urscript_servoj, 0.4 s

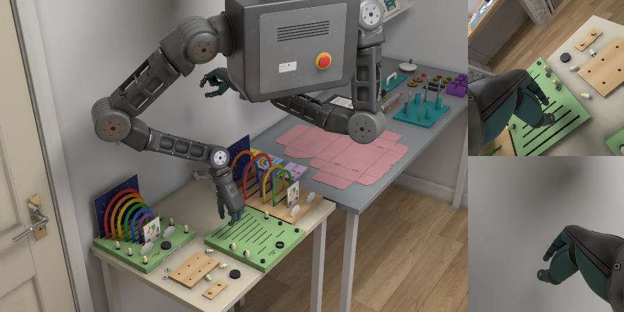R joints -20 3 -42 120 -9 -15 13, 377 131 403, 51 60 -61, 62 24 75, 11, tips 15 29 124, 15 65 126, 6 44 74, -10 40 66. L joints 12 56 -96 119 28 -52 -77, 49 184 93, 30 7 -95, 85 43 30, 10, tips 15 -29 125, 16 -64 126, 6 -44 74, -10 -40 66. Torso joints 711. Base. Camera -1454 685 1244, 82 -29 -50, -35 -94 -3
servoj([-0.3437, 0.0489, -0.7329, 2.0940, -0.1646, -0.2646, 0.2188]) # right
rq_move(226) # right
set_thumb([0.015, 0.029, 0.124]) # right
set_index([0.015, 0.065, 0.126]) # right
set_middle([0.006, 0.044, 0.074]) # right
set_ring([-0.010, 0.040, 0.066]) # right
servoj([0.2069, 0.9735, -1.6713, 2.0714, 0.4931, -0.9153, -1.3394]) # left
rq_move(229) # left
set_thumb([0.015, -0.029, 0.125]) # left
set_index([0.016, -0.064, 0.126]) # left
set_middle([0.006, -0.044, 0.074]) # left
set_ring([-0.010, -0.040, 0.066]) # left
set_torso([0.711])
set_base([0.000, 0.000, 0.0000])

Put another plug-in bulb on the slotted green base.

servoj([-0.3434, 0.0490, -0.7337, 2.0968, -0.1643, -0.2679, 0.2187]) # right
rq_move(225) # right
set_ring([-0.010, 0.041, 0.065]) # right
servoj([0.3410, 0.8174, -1.7074, 1.7730, 0.9992, -1.2303, -1.6554]) # left
set_torso([0.710])
set_base([0.000, 0.000, -0.0004])
